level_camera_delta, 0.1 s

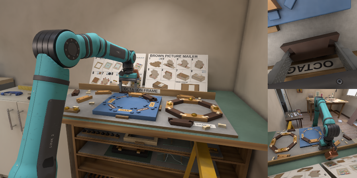R -37 306 1068, -1 100 0, -97 -1 22, 87. Base. Camera 338, 0 26 96, 100 -1 0

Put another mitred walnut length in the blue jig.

R499496500500500500490 B500500500
